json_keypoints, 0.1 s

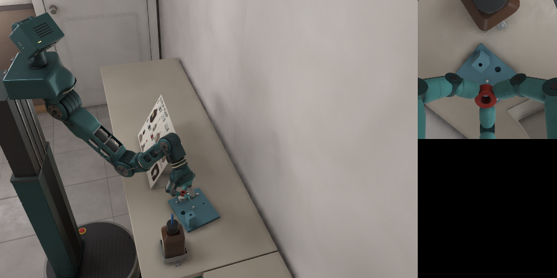R 519 -252 247, 1 0 -100, -57 82 0, 19, tips 0 -19 135, 14 8 136, -16 9 135. Base. Camera 463 -1207 1377, 12 75 -66, 99 -13 3
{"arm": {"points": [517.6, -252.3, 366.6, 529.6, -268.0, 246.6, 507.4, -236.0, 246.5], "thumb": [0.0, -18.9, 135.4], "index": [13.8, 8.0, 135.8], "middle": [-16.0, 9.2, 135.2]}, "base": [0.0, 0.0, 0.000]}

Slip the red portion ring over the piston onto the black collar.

{"arm": {"points": [499.0, -291.8, 381.5, 505.1, -302.7, 261.5, 492.6, -281.6, 261.5], "thumb": [0.0, -15.9, 133.5], "index": [7.7, 4.5, 131.9], "middle": [-10.9, 6.3, 132.2]}, "base": [0.2, 0.0, 0.000]}
